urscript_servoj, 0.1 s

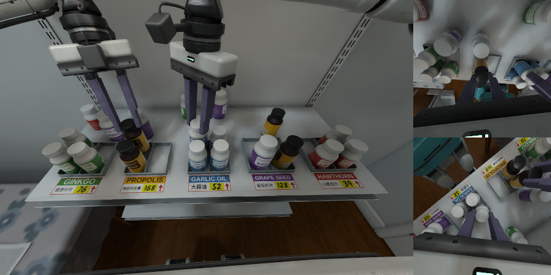R joints 117 15 -95 88 122 -89 -59, 408 4 113, -8 9 -99, 74 67 0, 36. L joints 113 37 -97 84 -52 107 -111, 412 175 120, -35 -11 -93, 28 -96 1, 34. Torso joints 343. Base. Head -3 48. Camera 148 -4 351, 67 -4 -74, -6 -100 0
servoj([2.0440, 0.2543, -1.6606, 1.5304, 2.1288, -1.5593, -1.0367]) # right
rq_move(182) # right
servoj([1.9743, 0.6380, -1.6849, 1.4744, -0.9083, 1.8729, -1.9388]) # left
rq_move(187) # left
set_torso([0.343])
set_base([0.000, 0.000, 0.0000])
set_head([-0.0562, 0.8383])

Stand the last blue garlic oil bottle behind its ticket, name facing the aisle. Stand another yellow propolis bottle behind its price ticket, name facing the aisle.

servoj([2.0202, 0.2559, -1.6677, 1.5420, 2.1155, -1.5452, -1.0416]) # right
rq_move(202) # right
servoj([1.9650, 0.6431, -1.7014, 1.4931, -0.9187, 1.8514, -1.9610]) # left
rq_move(206) # left
set_base([0.000, 0.000, 0.0001])
set_head([-0.0578, 0.8373])
